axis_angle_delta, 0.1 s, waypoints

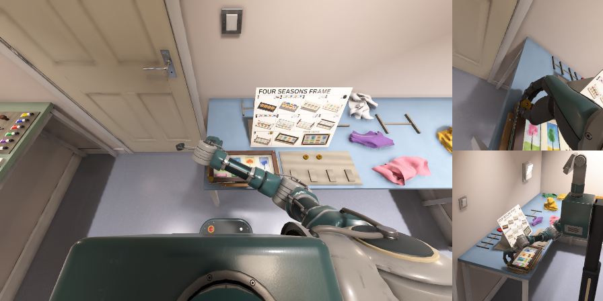R 463 74 833, 0 2 -100, 98 -19 0, 16, tips 15 32 124, 24 61 125, 6 65 125, -10 43 56, -22 42 51. Base. Head 0 62. Camera 118 -1 1495, 47 0 -88, 0 -100 0

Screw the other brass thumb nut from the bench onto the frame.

position: -0.1 0.0 0.0; rotation: -0.12 0.01 -0.99 8.6; gripper: 0.1; thumb: 0.0 1.1 -0.4; index: -0.1 -0.3 -0.1; middle: -0.1 -0.9 -0.4; ring: 0.0 0.0 0.0; little: 0.1 -0.2 0.2
base: 0.0 0.0 0.0
head: -0.4 -0.1
